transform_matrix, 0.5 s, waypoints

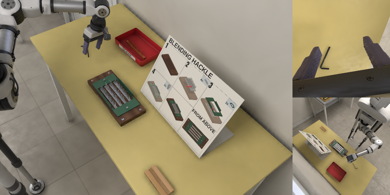R 686 178 102, -33 10 -94, -92 -28 29, 78. Base. Camera 298 -818 1008, 37 51 -78, 81 -58 0
matrix: 0.234 -0.916 -0.325 0.686 -0.954 -0.281 0.105 0.178 -0.187 0.286 -0.940 0.102; gripper: 0.078
base: 0.000 0.000 0.000

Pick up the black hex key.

matrix: 0.778 -0.330 -0.535 0.697 -0.281 -0.944 0.173 0.261 -0.562 0.016 -0.827 0.094; gripper: 0.106
